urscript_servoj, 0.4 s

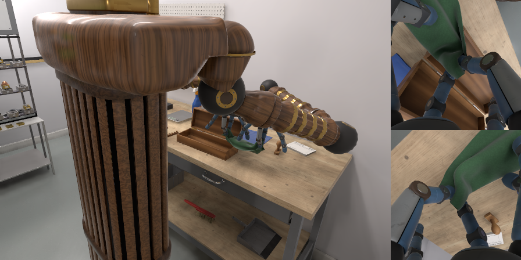R joints 37 68 -87 111 70 -101 55, 611 -81 154, 0 -1 -100, 96 28 0, 0, tips 0 -15 177, 116 0 177, 0 4 179, -115 0 177. L joints 43 70 -90 116 72 -98 88, 588 119 155, 0 0 -100, -96 -28 0, 0, tips 0 14 178, 115 0 177, 0 -5 180, -124 0 174. Torso joints 465. Base. Camera -436 -684 724, 64 66 -40, 73 -69 3
servoj([0.6371, 1.1888, -1.5120, 1.9338, 1.2194, -1.7578, 0.9674]) # right
rq_move(255) # right
set_thumb([0.000, -0.015, 0.177]) # right
set_index([0.116, 0.000, 0.177]) # right
set_middle([0.000, 0.004, 0.179]) # right
set_ring([-0.115, 0.000, 0.177]) # right
servoj([0.7513, 1.2285, -1.5717, 2.0325, 1.2553, -1.7131, 1.5381]) # left
rq_move(255) # left
set_thumb([0.000, 0.014, 0.178]) # left
set_index([0.115, 0.000, 0.177]) # left
set_middle([0.000, -0.005, 0.180]) # left
set_ring([-0.124, 0.000, 0.174]) # left
set_torso([0.465])
set_base([0.000, 0.000, 0.0000])

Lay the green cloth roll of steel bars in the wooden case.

servoj([0.4833, 1.1874, -1.4894, 1.8820, 1.2225, -1.7530, 1.0591]) # right
set_thumb([0.000, 0.011, 0.159]) # right
set_middle([0.000, -0.036, 0.143]) # right
servoj([0.9218, 1.2393, -1.5953, 2.0947, 1.2688, -1.7165, 1.4461]) # left
set_thumb([0.000, -0.014, 0.158]) # left
set_middle([0.000, 0.038, 0.143]) # left
set_ring([-0.129, 0.000, 0.170]) # left
set_torso([0.463])
set_base([0.000, 0.000, -0.0003])
